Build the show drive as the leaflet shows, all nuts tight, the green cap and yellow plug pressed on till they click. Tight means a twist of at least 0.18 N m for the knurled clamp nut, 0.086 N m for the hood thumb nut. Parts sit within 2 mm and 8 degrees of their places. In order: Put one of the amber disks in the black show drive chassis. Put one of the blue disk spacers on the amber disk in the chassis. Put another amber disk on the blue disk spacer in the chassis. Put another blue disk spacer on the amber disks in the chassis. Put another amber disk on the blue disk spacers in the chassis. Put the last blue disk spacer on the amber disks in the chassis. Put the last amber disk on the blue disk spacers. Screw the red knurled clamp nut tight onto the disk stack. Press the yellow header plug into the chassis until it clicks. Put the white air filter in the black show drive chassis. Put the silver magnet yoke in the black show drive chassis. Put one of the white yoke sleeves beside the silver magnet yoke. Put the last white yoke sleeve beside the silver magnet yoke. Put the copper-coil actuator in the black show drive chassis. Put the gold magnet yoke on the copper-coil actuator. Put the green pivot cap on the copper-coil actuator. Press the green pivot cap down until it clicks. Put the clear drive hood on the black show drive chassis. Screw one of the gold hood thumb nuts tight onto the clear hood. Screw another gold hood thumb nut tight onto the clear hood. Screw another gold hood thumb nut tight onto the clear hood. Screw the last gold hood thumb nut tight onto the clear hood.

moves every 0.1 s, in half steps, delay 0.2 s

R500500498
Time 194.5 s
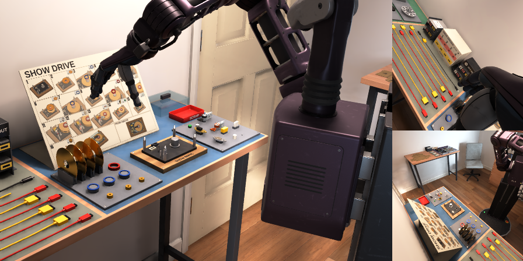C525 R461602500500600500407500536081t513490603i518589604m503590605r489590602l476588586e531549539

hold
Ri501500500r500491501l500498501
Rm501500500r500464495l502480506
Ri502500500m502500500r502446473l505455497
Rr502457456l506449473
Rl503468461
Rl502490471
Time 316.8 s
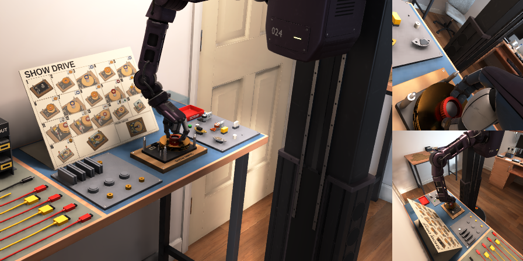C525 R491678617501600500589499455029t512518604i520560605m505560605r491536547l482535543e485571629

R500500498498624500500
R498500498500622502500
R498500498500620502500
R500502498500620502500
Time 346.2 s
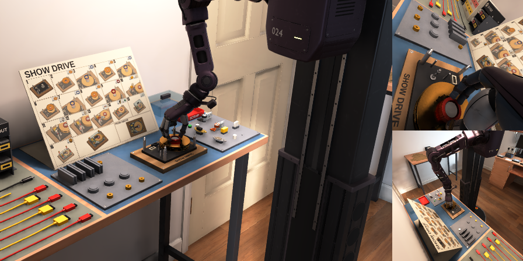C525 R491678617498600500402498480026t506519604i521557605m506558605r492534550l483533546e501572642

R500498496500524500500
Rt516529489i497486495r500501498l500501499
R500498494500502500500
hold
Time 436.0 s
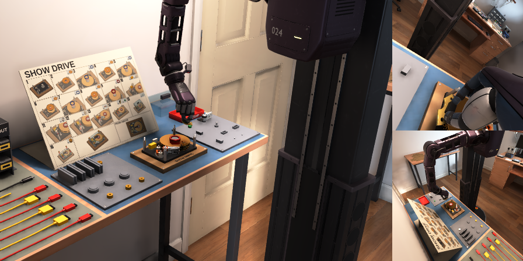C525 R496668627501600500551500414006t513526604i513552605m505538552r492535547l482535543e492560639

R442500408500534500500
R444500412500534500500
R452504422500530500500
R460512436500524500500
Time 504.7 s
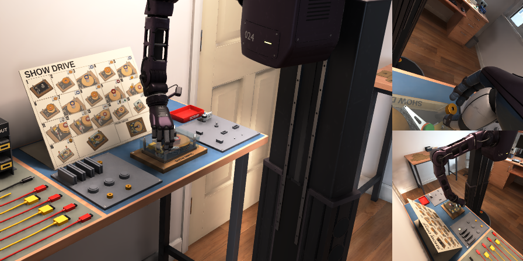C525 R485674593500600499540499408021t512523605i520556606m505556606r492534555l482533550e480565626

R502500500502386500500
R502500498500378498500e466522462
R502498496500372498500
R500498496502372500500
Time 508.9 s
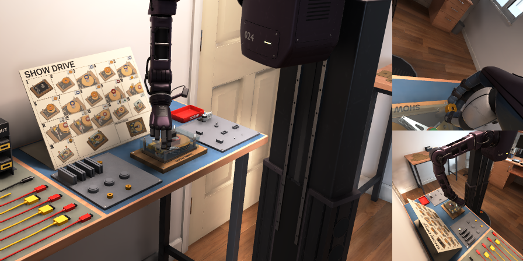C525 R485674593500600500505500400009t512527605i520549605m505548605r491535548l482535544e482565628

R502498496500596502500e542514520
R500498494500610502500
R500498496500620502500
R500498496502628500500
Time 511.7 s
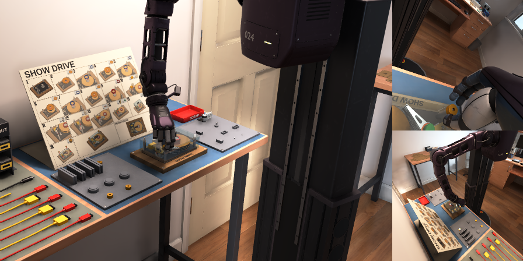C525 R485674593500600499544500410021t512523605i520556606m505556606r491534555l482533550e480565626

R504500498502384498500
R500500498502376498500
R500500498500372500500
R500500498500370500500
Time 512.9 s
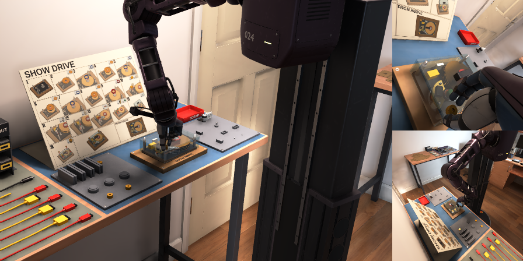C525 R484674593500600499509501600021t512523605i520556606m505556606r491534556l482533550e466579606

R502500498
R502500498502500500500
R502500498
hold
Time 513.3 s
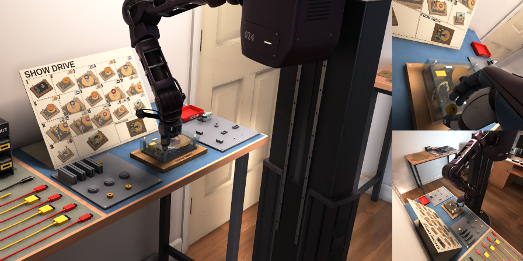C525 R484674593500600500503500600021t512523605i520556606m505556606r491534556l482533550e466580605

Rt500507500i500494500m500494500
hold
Rt500507499i500494499m500494499
Rt500502499i500494499m500494499
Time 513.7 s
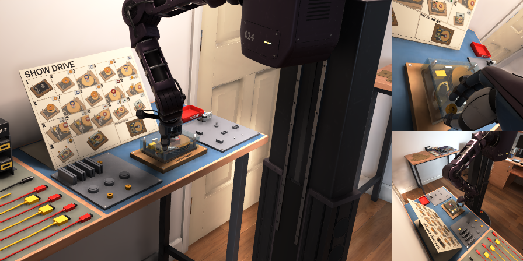C525 R485674593500600500503500600015t512525605i520553606m505554606r491534556l482533550e466580605

R502500500500502500500i500496500m500499500
Rt501508498i499498500m500498499r500500499l500500499
R502500498500504500500t501513497i499498499m499497498r500500497l501500498
R502498498500518500500
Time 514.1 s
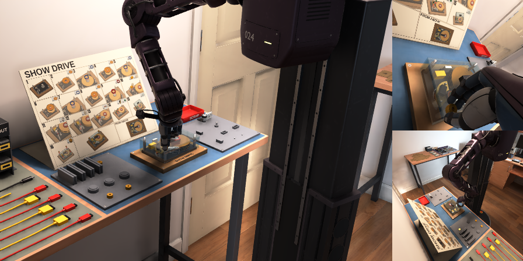C525 R485674593500600500504500600011t512526605i521549606m506550606r491534555l482533550e466580605

R502498500500540500500t501511497i499497498l501500498
R502500502500578500500i499496498r500500498l500500498
R502500502500608500500r500500498
R504498502500624500500r500500498l500500498
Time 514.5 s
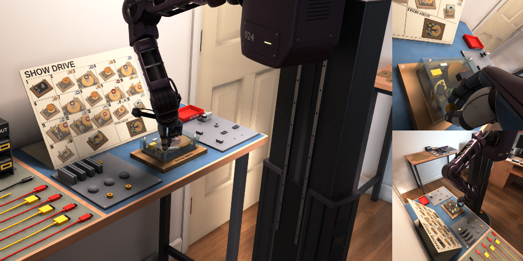C525 R485674593500600500532500595009t512528605i520549605m505550605r492534552l482533547e466578607

R504498500500628500500
R504498500500630500500r500500498l501501498
R504498500500630500500
R504498500500630500500
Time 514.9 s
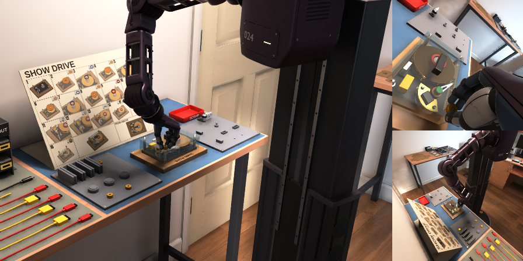C525 R485674593500600500588500548009t511527605i520549605m505550605r492534551l482533546e468574612

R504498498500628500500
R504498498500630500500r500501499l500501499
R504498496500626500500
R504498496500614502500
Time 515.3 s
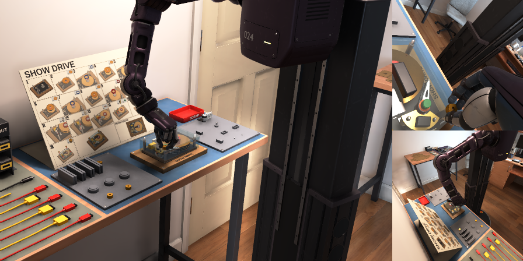C525 R485674593501600500592500461009t511527605i520549605m505549605r492534549l483534544e474569620

R502498496500602502500
R502498496500592500500
R502498496500588500500
R502498496500584502500
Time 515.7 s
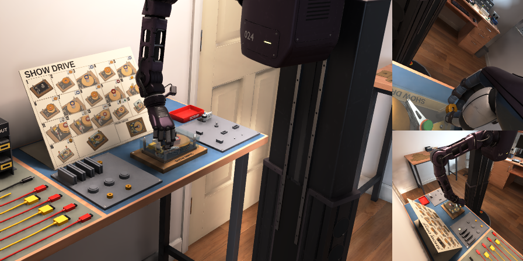C525 R485674593500600500539500408009t511527605i520549605m505549605r492535549l482535544e479566625

R500498496500584502500e532502520
R500498496498586502500
R500498496498590500500e538508520
R500498494500598502500t504511497r500501499
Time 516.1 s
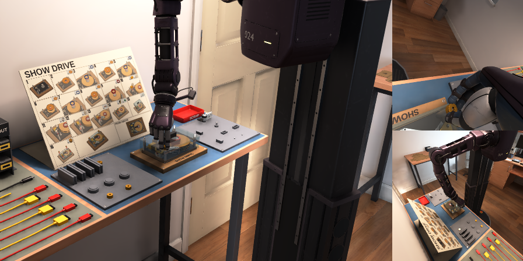C525 R485674593500600500484500401009t511527605i520549605m505549605r492535549l482535544e484565629

R498498494502608502500
R498498496502620500500
R498498498502626500500
R500500498502612500500
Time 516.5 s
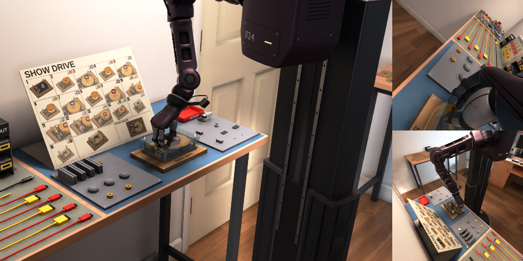C525 R485674593500600499417500445009t512527605i520549605m505549605r492536548l482535544e493569632

R502500498502564500500
hold
hold
hold
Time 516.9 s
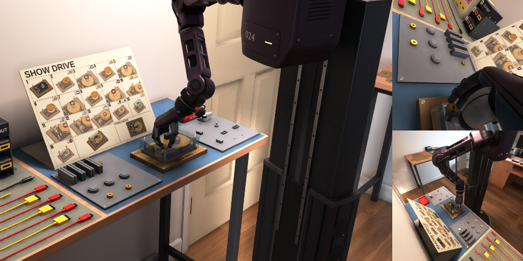C525 R485674593500600500400500492009t513528605i520550605m505550605r492536548l482535544e498575632

Rt501510497i499495499m501497499
R498498496500502500500
R496498496
hold
hold
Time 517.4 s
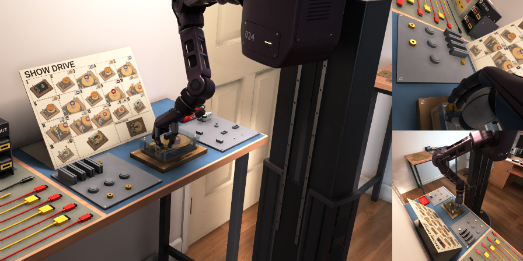C525 R485674593500600500400500493009t512528605i520550605m506550605r492536548l482535544e498575632

R498498496500498502500t501506498i499497499m500499499
R498500496500494502500t500501500i500499500m500499500
R498500496500482500500t500499500i500502500m500502500
R498498496502462500500t500497500i500504500m500504500
R498498496500426500500t500495499i500507500m500507500r500500501l500500501
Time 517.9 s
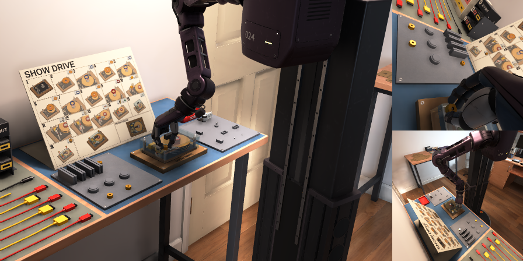C525 R485674593499600500400499490011t512526605i520549605m506550605r492536548l482535544e497575632

R498500496500396500500t501496499i500505500m500505500r500498503
R500500496500384498500m500502500r500497503l500499504
R502500498500384498500t501500500r500497503
R504500500500394500500t500502500r500499503e464480486
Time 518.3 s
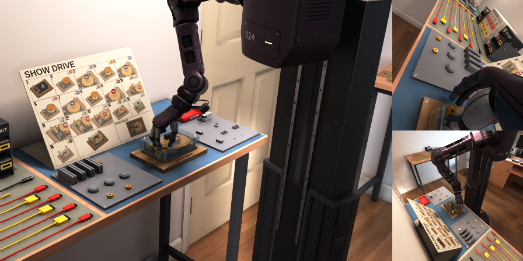C525 R484674592499600499420499440022t512521605i520555605m506556605r492534550l482535544e491568632

R504500500502408500500r500500502
R502498498502416500500l500500501e466492482
R502498498502418498500r500500501l500500501
R500498498500418498500r500500501l500500501
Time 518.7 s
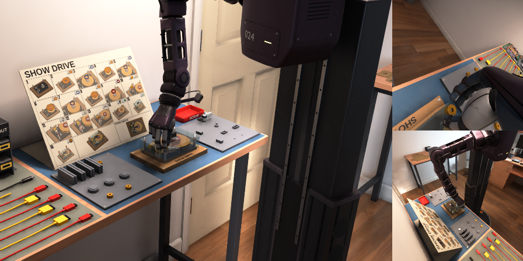C525 R484674592499600499471499404021t513522605i520556605m506556605r492533553l482534548e486565630

R504500500500416498500r500500501l500500501e472504480
R504500498500414500500r500501502l500499502
R502498498500408500500
R504500498502402498500
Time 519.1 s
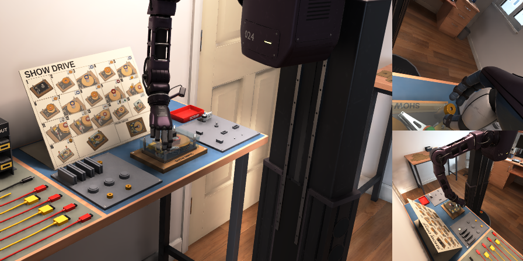C525 R485674593500600499535499406020t513523604i520556605m506556605r492533554l482534549e479565625

R504500500502390498500
R502500498502378500500e466522464
R500500498502374500500
R500500498502372500500
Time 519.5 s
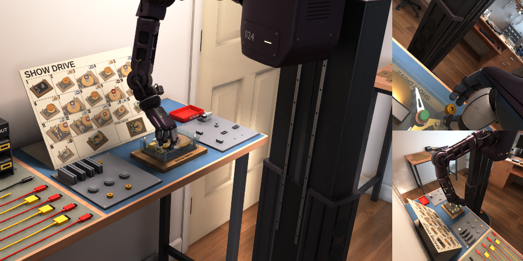C525 R485674593500600499582500443020t513523604i520556605m506556605r492534555l482533550e476567622

R502498498502372498500
R502498498500370498500e470522456
R504500498500370498500
R502500496500370498500
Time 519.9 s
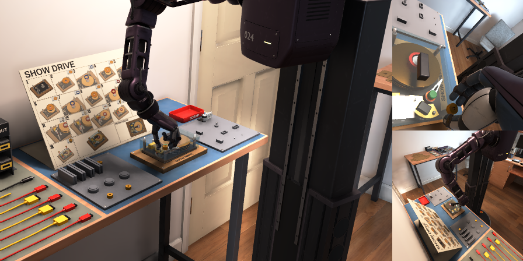C525 R484674593499600500596501526020t513523604i520556605m506556605r492534555l482533550e469572614

R504500496502372498500
R504498496502376500500
R504498496500416500500
R504500496500462500500
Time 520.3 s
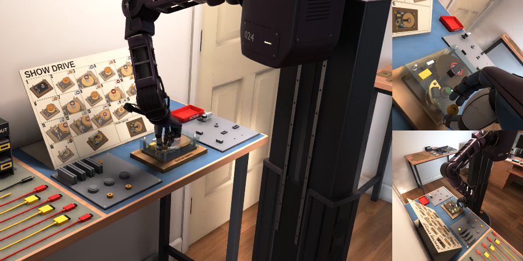C525 R484674593500600500530500595020t513523604i520556605m506556605r492534555l482533550e465578605

hold
hold
hold
R502498498
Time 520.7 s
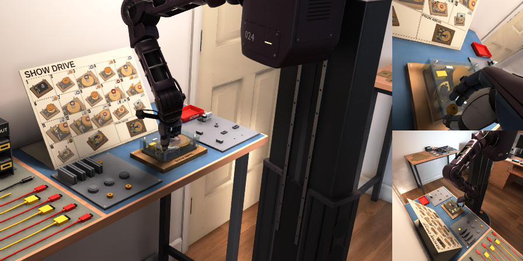C525 R484674593500600500503500600020t513523604i520556605m506556605r492534555l482533550e465579604

Rt500505500i500495500m500495500
hold
R502500500500502500500t500505500i500495500m500495500
Rt500505500i500494500m500495500
Rt500500499i500495500m499500500
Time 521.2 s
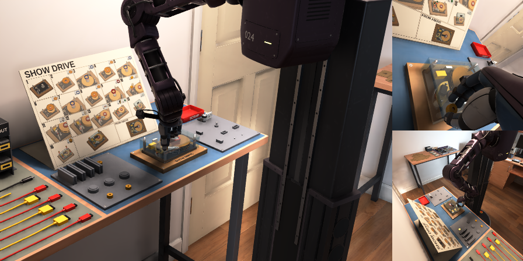C525 R484674593500600500503500600012t513526605i520551605m506552605r492534555l482533550e465579604

Ri499494500
R502500498500502500500t500506499i499498499m500497499
R502500498500516500500t501509498i499498498m500496498r500500498l501500498
R502498498500534500500m500496499e496490502
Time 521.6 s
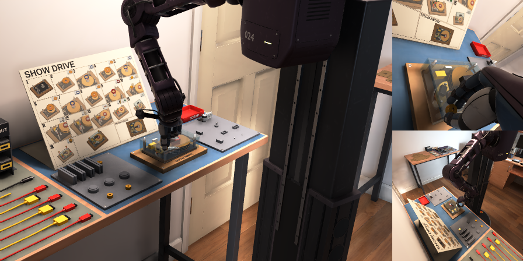C525 R484674593500600500504500600011t513525604i520548606m505551605r492534555l482533550e465579605

R502498500500570500500t500507498m500497499r500500497
R502500500500604500500l500500498
R504500500500622500500i499497499r500500498
R504498498500628500500t501508498m500496498r500501498l500500498
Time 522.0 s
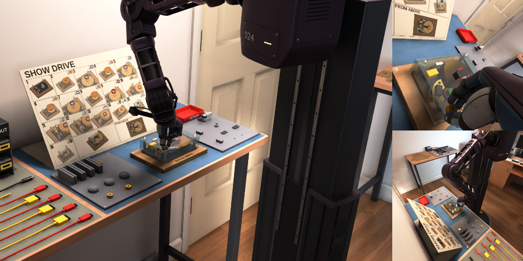C525 R484674593500600500547500588010t512527605i520549605m506550605r492534553l482533548e465576607

R504498498500626500500t502509498i499496499
R504498498500628500500r500501498l500501498
R504498496498626500500
R502498496498628500500r499501498
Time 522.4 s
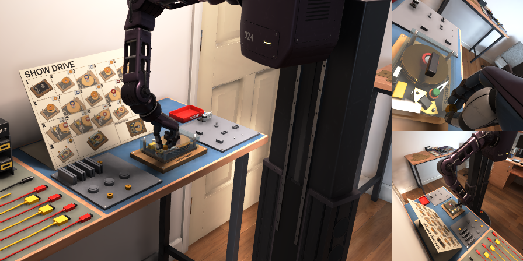C525 R485674593500600500595500530010t512527605i520548605m506550605r492534551l482533546e468573613

R502498496498628500500m499496499l500501499
R502498496498626500500
R502498496500616500500
R502498494500600500500
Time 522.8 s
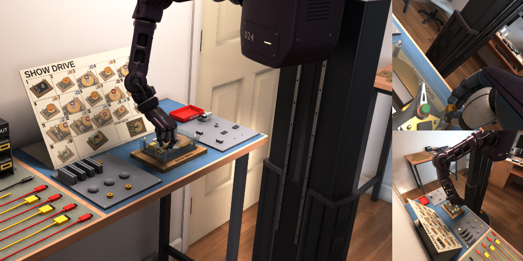C525 R485674593500600500577500436009t513527605i520548605m505550605r491535549l482534544e476567622

R500498494498592500500
R500498494498586500500
R500498494500586500500e526498518
R500498494500584500500t501507498i499498499
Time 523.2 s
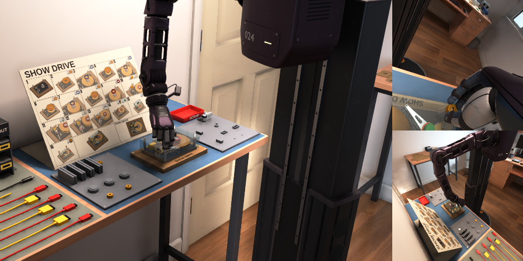C525 R485674593500600500521500402009t512527605i520548605m505549605r491535549l482535544e481565627

R498498496498584500500t501508497e536508520
R498500496498586502500t502509497i499497499
R498498496500594502500t502510497
R498498496500610502500
